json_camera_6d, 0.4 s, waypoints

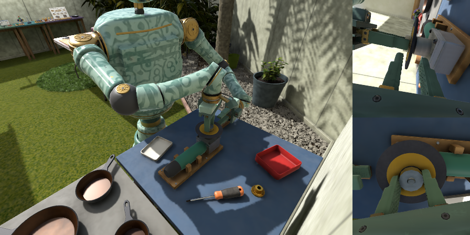R 131 33 726, 5 81 58, -50 52 -69, 34. L 189 9 785, -67 46 -58, 4 81 58, 26. Base. Camera 585, -5 -81 -58
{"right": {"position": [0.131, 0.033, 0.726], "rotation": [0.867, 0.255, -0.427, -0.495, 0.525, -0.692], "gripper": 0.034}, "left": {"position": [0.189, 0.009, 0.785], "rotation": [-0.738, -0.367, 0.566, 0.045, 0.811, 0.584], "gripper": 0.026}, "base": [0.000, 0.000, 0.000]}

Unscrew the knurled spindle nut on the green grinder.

{"right": {"position": [0.133, 0.031, 0.725], "rotation": [0.931, -0.248, 0.267, 0.361, 0.528, -0.769], "gripper": 0.000}, "left": {"position": [0.189, 0.009, 0.786], "rotation": [-0.738, -0.367, 0.566, 0.044, 0.811, 0.583], "gripper": 0.026}, "base": [0.000, 0.000, 0.000]}
